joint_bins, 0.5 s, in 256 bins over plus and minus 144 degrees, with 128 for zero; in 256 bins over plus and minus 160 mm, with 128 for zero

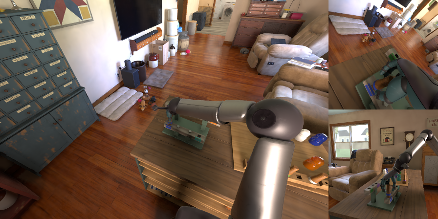R joints -11 43 43 89 -69 34 63, 532 385 137, -1 3 -100, 90 44 0, 41, tips 15 19 125, 24 74 125, 6 74 125, -10 41 65, -21 39 59. Torso joints 624. Base. Camera 18 189 735, 66 30 -69, 41 -91 0

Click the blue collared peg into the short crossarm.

130 126 132 126 132 132 123 108 128 128 128 128 128 128 128 128 128 128 127 129 128 128 128 128 128 128 128
